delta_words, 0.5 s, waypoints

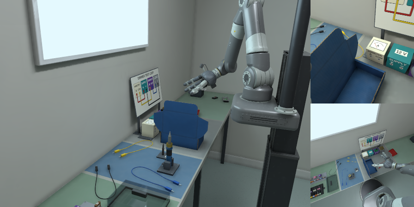R 220 394 1512, -83 54 -14, -7 16 98, 152, tips 0 -93 176, 30 121 160, 0 90 178, -30 121 160. Base. Camera 1506, 1 30 95, 100 -2 0

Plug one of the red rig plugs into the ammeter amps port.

R left 4 down 3 tipaway 7 ccw 4 tipright 5 close 16t500512500i500504496m500488500r500504496 B500500500
